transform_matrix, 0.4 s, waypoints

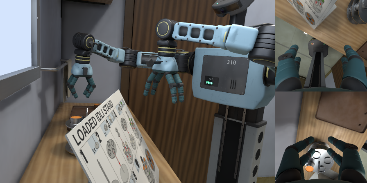R 527 -417 196, -2 -10 -99, -98 22 0, 33, tips 19 -25 131, 19 25 131, -19 25 131, -19 -24 131. L 408 -58 246, 0 0 -100, 0 -100 0, 112, tips 19 66 131, 19 -66 131, -19 -66 131, -19 66 131. Base. Camera 1002 455 386, -67 -72 -17, -74 67 7
right matrix: -0.218 -0.976 -0.020 0.527 -0.971 0.219 -0.100 -0.417 0.102 -0.003 -0.995 0.196; gripper: 0.033; thumb: 0.019 -0.025 0.131; index: 0.019 0.025 0.131; middle: -0.019 0.025 0.131; ring: -0.019 -0.024 0.131
left matrix: 1.000 0.000 -0.003 0.408 0.000 -1.000 0.001 -0.058 -0.003 -0.001 -1.000 0.246; gripper: 0.112; thumb: 0.019 0.066 0.131; index: 0.019 -0.066 0.131; middle: -0.019 -0.066 0.131; ring: -0.019 0.066 0.131
base: 0.000 0.000 0.000

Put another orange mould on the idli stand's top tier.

right matrix: -0.296 -0.954 -0.044 0.449 -0.945 0.300 -0.133 -0.553 0.140 0.002 -0.990 0.154; thumb: 0.019 -0.024 0.131; index: 0.019 0.024 0.131; ring: -0.019 -0.025 0.131
left matrix: 1.000 0.000 -0.002 0.408 0.000 -1.000 0.001 -0.058 -0.002 -0.001 -1.000 0.246
